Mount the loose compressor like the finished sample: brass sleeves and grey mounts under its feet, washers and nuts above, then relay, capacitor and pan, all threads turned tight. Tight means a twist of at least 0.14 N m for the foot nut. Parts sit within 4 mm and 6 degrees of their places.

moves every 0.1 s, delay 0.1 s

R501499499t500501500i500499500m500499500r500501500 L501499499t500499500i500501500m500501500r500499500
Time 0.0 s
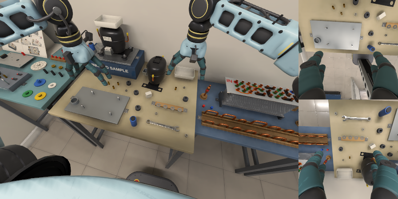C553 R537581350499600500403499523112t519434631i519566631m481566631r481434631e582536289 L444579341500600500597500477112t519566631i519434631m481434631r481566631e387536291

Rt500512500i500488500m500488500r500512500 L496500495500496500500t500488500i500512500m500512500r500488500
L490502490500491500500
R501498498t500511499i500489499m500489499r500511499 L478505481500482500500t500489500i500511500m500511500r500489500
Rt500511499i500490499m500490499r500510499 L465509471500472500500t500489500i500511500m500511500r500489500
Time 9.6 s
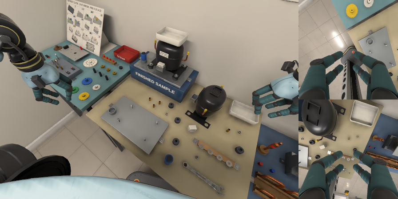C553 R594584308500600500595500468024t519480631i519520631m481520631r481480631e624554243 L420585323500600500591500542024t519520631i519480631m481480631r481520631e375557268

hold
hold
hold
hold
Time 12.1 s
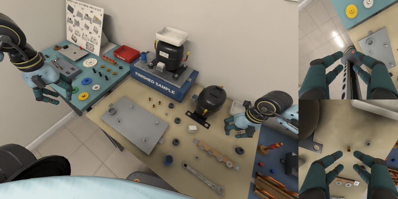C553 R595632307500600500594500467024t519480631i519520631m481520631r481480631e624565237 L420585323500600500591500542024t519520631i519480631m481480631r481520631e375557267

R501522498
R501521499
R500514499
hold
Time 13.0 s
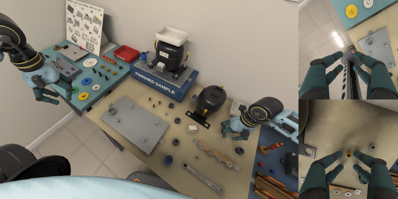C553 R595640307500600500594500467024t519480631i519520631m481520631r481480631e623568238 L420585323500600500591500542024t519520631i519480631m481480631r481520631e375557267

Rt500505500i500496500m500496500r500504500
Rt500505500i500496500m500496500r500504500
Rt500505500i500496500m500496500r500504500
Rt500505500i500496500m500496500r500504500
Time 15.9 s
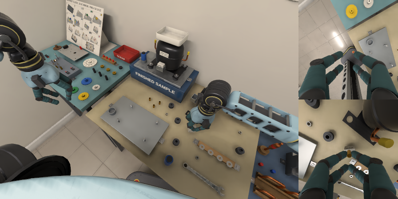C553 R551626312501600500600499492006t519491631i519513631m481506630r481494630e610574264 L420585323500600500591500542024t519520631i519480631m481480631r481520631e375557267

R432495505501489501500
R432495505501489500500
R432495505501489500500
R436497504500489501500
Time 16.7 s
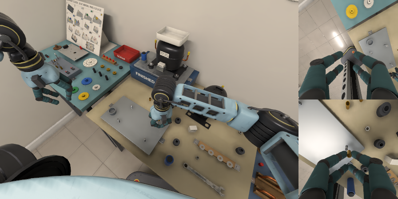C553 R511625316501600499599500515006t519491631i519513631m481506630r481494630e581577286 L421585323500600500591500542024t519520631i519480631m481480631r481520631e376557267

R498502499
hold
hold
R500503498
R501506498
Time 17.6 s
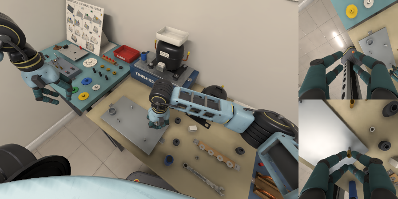C553 R509629316500600500599500515006t519491631i519513631m481506630r481494630e579579286 L420585323500600500591500542024t519520631i519480631m481480631r481520631e376557267

hold
hold
hold
hold
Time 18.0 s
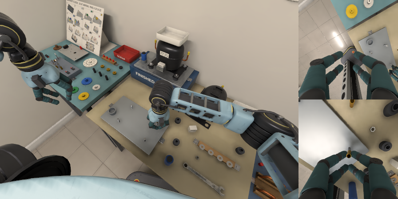C553 R509630316500600500599500515006t519491631i519513631m481506630r481494630e579579286 L421585323500600500591500542024t519520631i519480631m481480631r481520631e376557267

R500504499
R500509499
R500515499
R501517499
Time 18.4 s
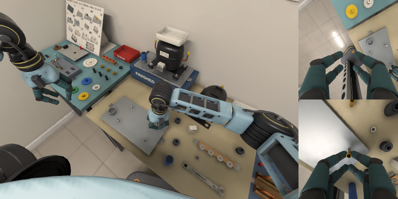C553 R509631316500600500599500515006t519491631i519513631m481506630r481494630e579580286 L420585323500600500591500542024t519520631i519480631m481480631r481520631e376557267

R500516499
R500512499
hold
hold
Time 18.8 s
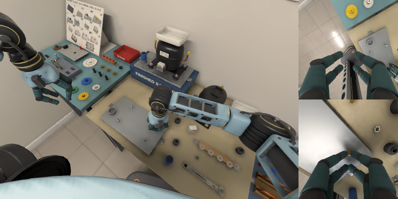C553 R509636316500600500599500515006t519492631i519514631m481506630r481494630e579581285 L420585323500600500591500542024t519520631i519480631m481480631r481520631e376557267

hold
hold
hold
Rt500502499i500494498m500496498r500504498 L508503502500504500500
Rt500499500i500499500m500501500r500501500 L517508506500508500500
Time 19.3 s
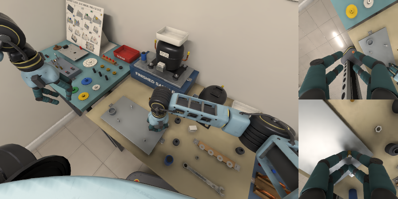C553 R509637316500600500599500515006t519492631i519514631m481506630r481494630e579582285 L420585323500600500591500542024t519520631i519480631m481480631r481520631e375557267

Rt500498500i500502500m500502500r500498500 L531516513500515500500
R501498499t500496500i500504500m500504500r500496500 L543523518500520500500
R502490499t500490500i500510499m500511500r500488500 L551527522501524500500
R505480497500501500500 L555530523501526499500
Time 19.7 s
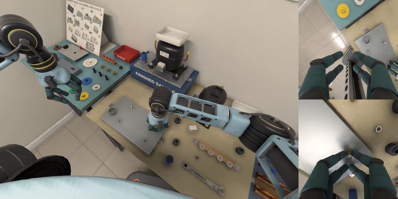C553 R509637316500600500599500515010t519490631i519516631m481508630r481493630e579582285 L426588325500600500595500533024t519520631i519480631m481480631r481520631e377552273

R517469493500505500500i500503500m500508501r500491501 L557531524501527499500
R531463487500509500500i500498500m500504500 L558531524501527499500e532471553
R546462482500514500500t500499500 L558531524501528499500e540473554
R556465479500517500500m500502500 L559531524501528499500e544480552
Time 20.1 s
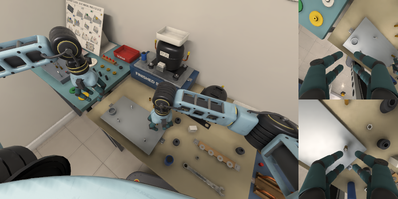C553 R513629314500600500599500511025t519481631i519522631m481518631r481481631e584579284 L445599334499600499600501501024t519520631i519480631m481480631r481520631e384542289

R561469476499518500500r500499500e554482472 L558531524501528499500e548488550
R563470475499519499500e554478467 L558531524501528499500e551496546
R563471475499519499500 L558531525501527499500e554501543
R563471475499519499500 L558531525501527498500e556508539
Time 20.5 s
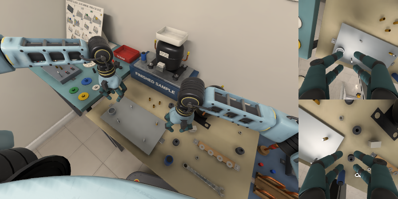C553 R531618307499600501600501493024t519480631i519520631m481520631r481480631e600574276 L463609342499600499596501471024t519520631i519480631m481480631r481520631e399537305

R563471475499519500500 L558531525501528498500e559512535
R563471475499519500500 L558531524501528499500
R563471475499520500500 L558531524501528499500
R563471475499520499500 L555530523501526499500
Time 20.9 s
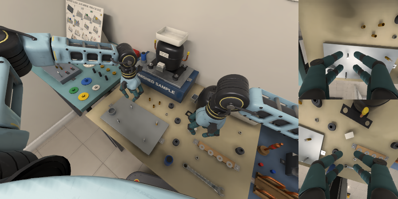C553 R550609300499600501596501472024t519480631i519520631m481520631r481480631e615567260 L481619350499600499583500444024t519520631i519480631m481480631r481520631e417539317

R563471475499520499500 L542529517501520499500
R563471475499519499500 L527527511502513499500
R562470475499519500500 L514519506502507498500
R562470475499519500500
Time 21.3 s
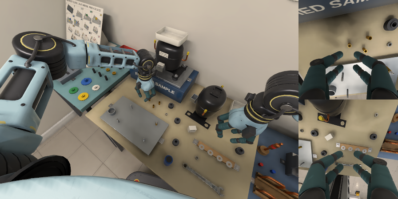C553 R570600292499600501588501453024t519480631i519520631m481520631r481480631e624558239 L495629356499600499568500426024t519520631i519480631m481480631r481520631e432546322

R562470475499519500500
R562470475499519499500
R562471476499519499500
R559473477500519499500
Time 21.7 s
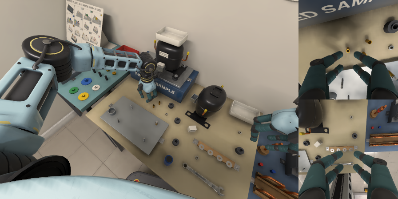C553 R590591285499600500577501436024t519480631i519520631m481520631r481480631e625549218 L497632357500600500566500425024t519520631i519480631m481480631r481520631e434548323

R548484481500515499500
R533496486500511499500
R519502492
hold
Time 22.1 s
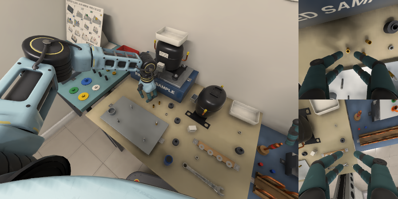C553 R606585279500600501564501423024t519480631i519520631m481520631r481480631e621543205 L497632357500600500566500425024t519520631i519480631m481480631r481520631e434548323

hold
hold
hold
R499499498500500500500
hold
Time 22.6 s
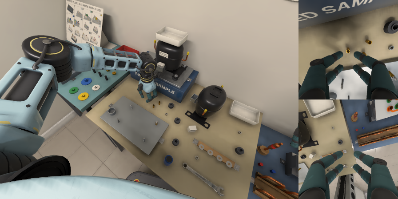C553 R608586278500600500562500422024t519480631i519520631m481520631r481480631e621542203 L497632357500600500566500425024t519520631i519480631m481480631r481520631e434548323

L498500499
L497500499
hold
hold
hold
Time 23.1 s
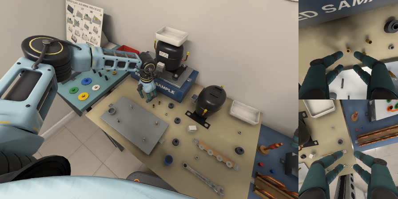C553 R609586278500600500562500422024t519480631i519520631m481520631r481480631e621542203 L497632357500600500566500425024t519520631i519480631m481480631r481520631e434548323

L498508499
L498517499
L498522499
L499521498
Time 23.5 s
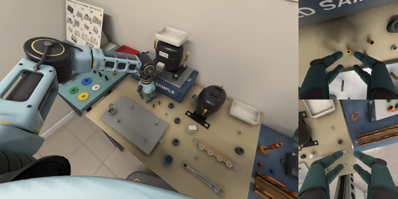C553 R609586278500600500562500422024t519480631i519520631m481520631r481480631e621542203 L496635357500600500566500425024t519520631i519480631m481480631r481520631e434549323

L499514499500500500500
hold
hold
hold
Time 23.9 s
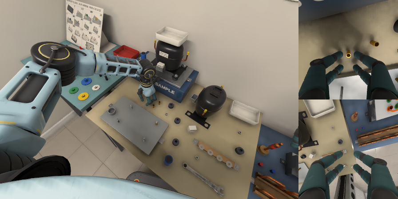C553 R609586278500600500562500422024t519480631i519520631m481520631r481480631e621542203 L496639357500600500566500425024t519520631i519480631m481480631r481520631e435552323

L499500499
hold
Lt500495500i500504500m500504500r500495500
hold
Lt500495500i500504500m500504500r500495500
Lt500495500i500504500m500504500r500495500
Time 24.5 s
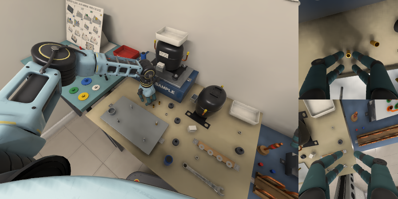C553 R609586278500600500562500422024t519480631i519520631m481520631r481480631e621542203 L496639357500600500566500425018t519517631i519483631m481483631r481517631e435552323

Lt500495500i500504500m500504500r500495500
Lt500495500i500504500m500504500r500495500
Lt500495500i500504500m500504500r500495500
Lt500501500i500499500m500504500r500495500
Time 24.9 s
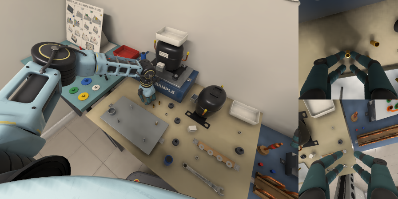C553 R609586278500600500562500422024t519480631i519520631m481520631r481480631e621542203 L496639357500600500566500425008t519511631i519487631m481487631r481511631e435552323

Lt500501500m500504501r500495500
Lm500504501r500496500
Lm500505500
Lt500497499i500504499m500504498r500496498
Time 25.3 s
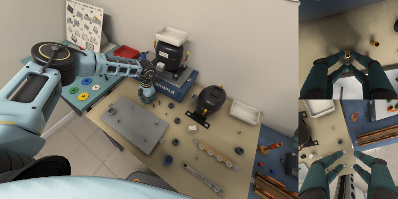C553 R609586278500600500562500422024t519480631i519520631m481520631r481480631e621542203 L496639357500600500566500425010t519511631i519486631m481492632r481506632e435552323

Lt500493498i500510497m500508496r500491496
Lt500497500i500502500m500503499r500498499
Lt500498499i500504499m500506498r500494498
Lt500495497i500509496m500511495r500490495
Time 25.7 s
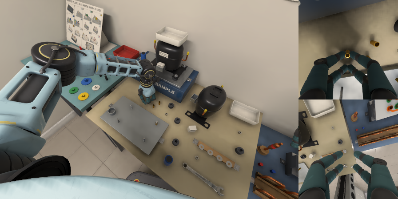C553 R609586278500600500562500422024t519480631i519520631m481520631r481480631e621542203 L496639357500600500566500425007t519510631i519487631m481493631r481506631e435552323

Lt500494497i500510496r500489495
Lm500511495r500489495
L499498499m500511495
L498492499
L495484496500497500500
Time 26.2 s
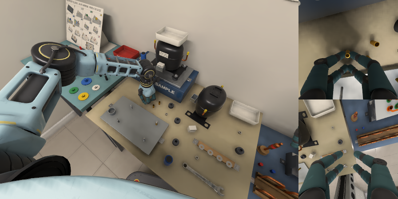C553 R609586278500600500562500422024t519480631i519520631m481520631r481480631e621542203 L496639357500600500566500425006t519509631i519487631m481493631r481505631e435552323

L486478489500483500500
L476475480500467500500e470478494
L467474472500453500500e461474490
R498499499 L461475467500445500500
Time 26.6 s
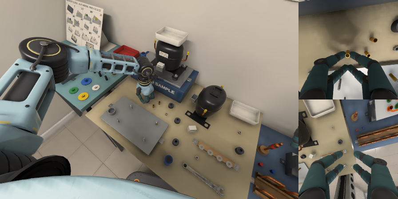C553 R608586278500600500562500422024t519480631i519520631m481520631r481480631e621542203 L493634354500600500576500435006t519509631i519487631m481493631r481505631e430548322

L459477465499442500500
L460480465499444500500
L469490472499456500500
L479500481499470500500
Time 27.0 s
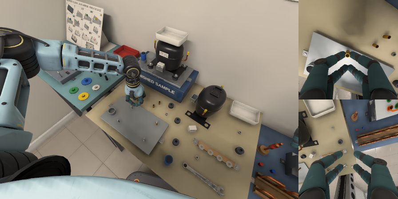C553 R608586278500600500562500422024t519480631i519520631m481520631r481480631e621542203 L481626345500600501599500489006t519509631i519487631m481493631r481505631e416541317

hold
L495504495
hold
hold
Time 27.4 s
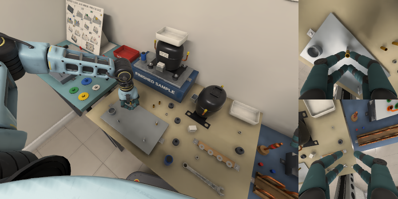C553 R609586278500600500562500422024t519480631i519520631m481520631r481480631e621542203 L476626340500600500599500514006t519509631i519487631m481493631r481505631e410540315

hold
L499503499
L499506499
L499508500500499500500
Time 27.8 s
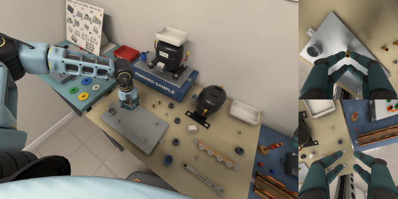C553 R608586278500600500562500422024t519480631i519520631m481520631r481480631e621542203 L476627340500600500599500515006t519509631i519487631m481493631r481505631e410541315

L499508499
hold
L499503499
hold
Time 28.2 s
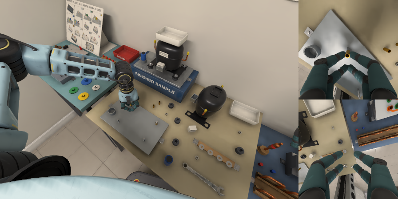C553 R608586278500600500562500422024t519480631i519520631m481520631r481480631e621542203 L476629340500600500599500516006t519509631i519487631m481493631r481505631e411542315

hold
hold
L499505499
L499510499
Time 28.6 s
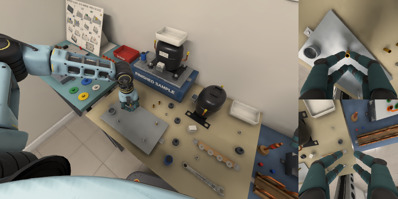C553 R608586278500600500562500422024t519480631i519520631m481520631r481480631e621542203 L476630340500600500599500516006t519509631i519487631m481493631r481505631e411542315

L499515499
L499518499
L499516499
L499512499
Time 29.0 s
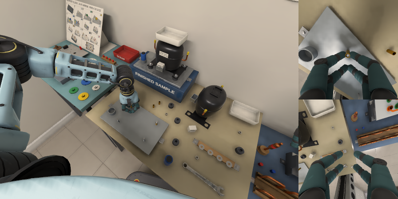C553 R608586278500600500562500422024t519480631i519520631m481520631r481480631e621542203 L476633340500600500599500516006t519509631i519488631m481493631r481505631e412544316

L499507499
hold
hold
hold
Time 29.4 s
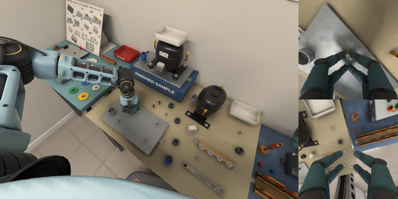C553 R608586278500600500562500422024t519480631i519520631m481520631r481480631e621542203 L476637340500600500599500516006t519510631i519488631m481493631r481505631e413545316

Lt500496498i500507497m500508496r500492496
L499499499t500499500i500502499m500503499r500497499
Lt500501500i500499500m500499500r500501500
L499498499t500503500i500497500m500497500r500503500
L500491500t500505500i500495500m500495500r500505500
L502483501500498500500t500511500i500490500m500488500r500513500e500489499
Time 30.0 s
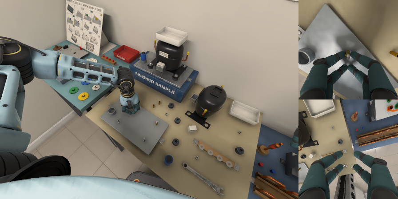C553 R608586278500600500562500422024t519480631i519520631m481520631r481480631e621542203 L476636340500600500599500516010t519512631i519486631m481491631r481507631e413545316

L508477503500486500500t500507500i500494500
L516477506500472500500i500498500
L524482510500457500500
L531490513500446500500
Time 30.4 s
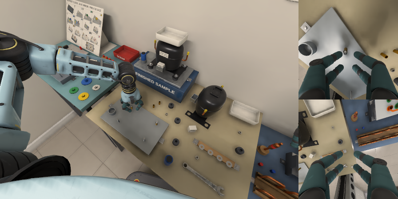C553 R609586278500600500562500422024t519480631i519520631m481520631r481480631e621542203 L478631341500600500596500528025t519520631i519479631m481481632r481518632e414542317

L535495515500440500500
L536498515500438500500e539500512
L537498515500437500500
L537499515501436500500
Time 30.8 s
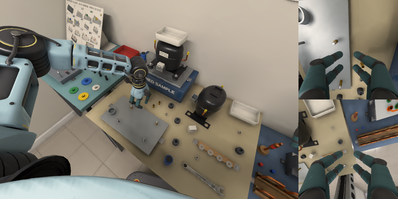C553 R608586278500600500562500422024t519480631i519520631m481520631r481480631e621542203 L489628345500600499563501578024t519520631i519480631m481480632r481520632e423542320

L537499515501436500500
L537499515501436499500
L537499516501436499500
L536499516501436499500
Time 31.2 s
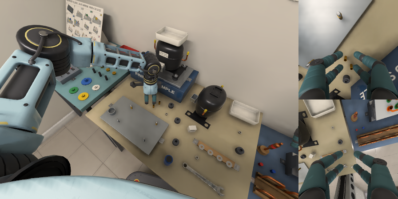C553 R608586278500600500562500422024t519480631i519520631m481520631r481480631e621542203 L502628351499600500489500599024t519520631i519480631m481480632r481520632e436542323

L535500515501437500500
L533501514501441500500
L526506510501454499500
L517511506501470499500
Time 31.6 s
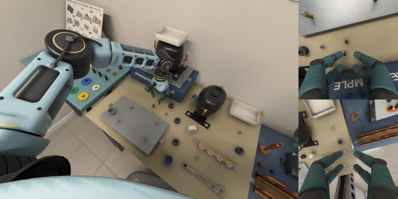C553 R608586278500600500562500422024t519480631i519520631m481520631r481480631e621542203 L513628356499600500429500571024t519520631i519480631m481480632r481520632e449545323

L508510503
hold
hold
hold
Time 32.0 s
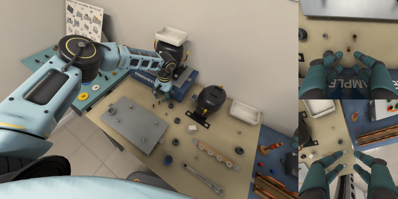C553 R608586278500600500562500422024t519480631i519520631m481520631r481480631e621542203 L517631357500600500417500556024t519520631i519480631m481480632r481520632e454548322

L499500499
L499500499500500500500
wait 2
L498509499
L498517499
L498522500
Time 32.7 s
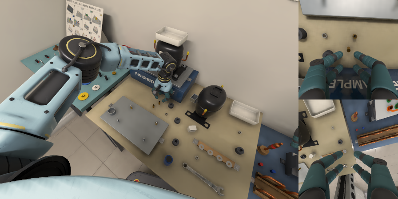C553 R608586278500600500562500422024t519480631i519520631m481520631r481480631e621542203 L517632357500600500417500556024t519520631i519480631m481480632r481520632e455548322

L498521499
L499514500
L499508499
hold
